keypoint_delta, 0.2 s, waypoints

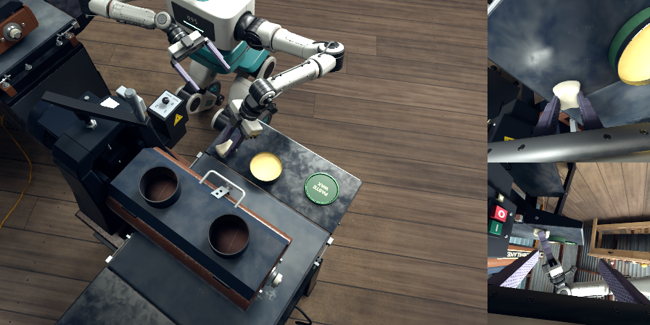R -109 981 819, 64 31 -70, 74 0 67, 128. L -57 1060 584, -43 87 -25, 49 0 -87, 35. Camera 1914, 0 90 45, 100 0 0

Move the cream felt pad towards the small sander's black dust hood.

R500500500 L500504501519500465480500535
